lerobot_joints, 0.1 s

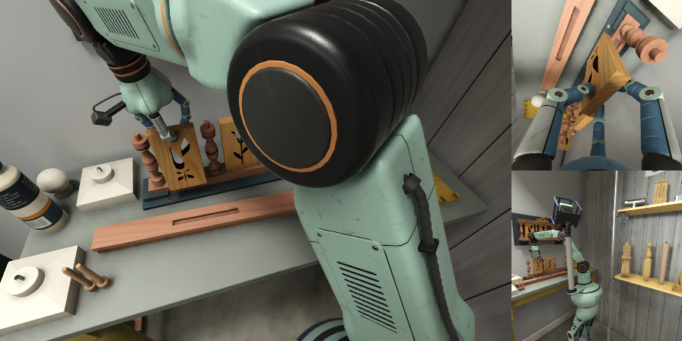R joints -33 24 69 -14 84 34, 488 245 216, 8 -17 -98, 100 1 8, 36, tips 0 -12 146, 26 20 147, -26 20 147. Torso joints 312. Base. Head -17 49. Camera 44 188 560, 63 -19 -75, -29 -96 0
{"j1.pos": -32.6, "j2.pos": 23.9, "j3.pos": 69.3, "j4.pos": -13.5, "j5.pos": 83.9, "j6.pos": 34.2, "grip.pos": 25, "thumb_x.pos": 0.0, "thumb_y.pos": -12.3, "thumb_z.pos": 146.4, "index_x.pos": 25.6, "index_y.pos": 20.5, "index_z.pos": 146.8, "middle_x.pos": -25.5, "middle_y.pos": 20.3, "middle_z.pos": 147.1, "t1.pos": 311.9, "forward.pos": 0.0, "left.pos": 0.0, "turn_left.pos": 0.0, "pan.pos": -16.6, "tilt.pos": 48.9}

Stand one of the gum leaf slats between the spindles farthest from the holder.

{"j1.pos": -31.1, "j2.pos": 28.1, "j3.pos": 63.4, "j4.pos": -13.3, "j5.pos": 85.0, "j6.pos": 32.6, "grip.pos": 15, "thumb_x.pos": 0.0, "thumb_y.pos": -1.5, "thumb_z.pos": 141.0, "index_x.pos": 26.3, "index_y.pos": 14.6, "index_z.pos": 146.0, "middle_x.pos": -25.9, "middle_y.pos": 14.5, "middle_z.pos": 146.0, "t1.pos": 311.9, "forward.pos": 0.1, "left.pos": 0.0, "turn_left.pos": 0.0, "pan.pos": -16.6, "tilt.pos": 48.9}
